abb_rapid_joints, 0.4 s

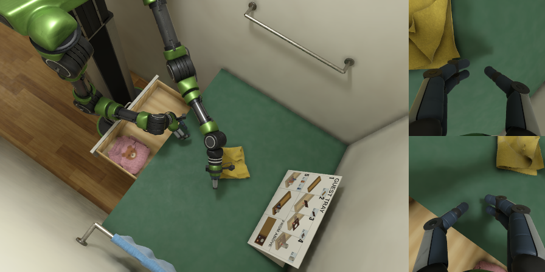R joints -9 -14 120 40 -94 50, 452 -76 864, 57 22 -79, 61 -76 23, 30, tips 0 -24 146, 12 22 147, -12 23 147. L joints -32 44 42 38 -35 125, 706 -217 877, 27 -22 -94, 43 -84 33, 26, tips 0 22 145, 12 -21 146, -12 -21 147. Torso joints 631. Base. Camera 685 -501 2170, -10 33 -94, 85 51 9
T_ROB_R: MoveAbsJ [-8.7,-13.7,119.8,39.9,-93.7,50.2], vmax, fine, tool0;
T_ROB_R: g_MoveTo 29.6;
T_ROB_R: Set_thumb [0.0,-23.9,145.8];
T_ROB_R: Set_index [11.5,22.4,147.2];
T_ROB_R: Set_middle [-11.5,23.2,147.1];
T_ROB_L: MoveAbsJ [-31.6,43.7,42.1,38.4,-34.6,125.3], vmax, fine, tool0;
T_ROB_L: g_MoveTo 26.1;
T_ROB_L: Set_thumb [0.0,22.4,145.5];
T_ROB_L: Set_index [11.5,-20.8,146.1];
T_ROB_L: Set_middle [-11.5,-20.7,146.7];
Set_torso [630.7];
Set_base [0.0,0.0,0.0];

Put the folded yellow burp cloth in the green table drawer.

T_ROB_R: Set_thumb [0.0,-24.0,145.8];
T_ROB_R: Set_index [11.5,21.6,147.1];
T_ROB_R: Set_middle [-11.5,23.3,147.0];
T_ROB_L: MoveAbsJ [-30.9,42.5,46.4,35.6,-38.0,129.0], vmax, fine, tool0;
T_ROB_L: g_MoveTo 26.6;
T_ROB_L: Set_thumb [0.0,22.6,145.2];
T_ROB_L: Set_index [11.5,-21.3,146.3];
T_ROB_L: Set_middle [-11.5,-21.5,146.5];
Set_base [0.1,-0.2,0.0];
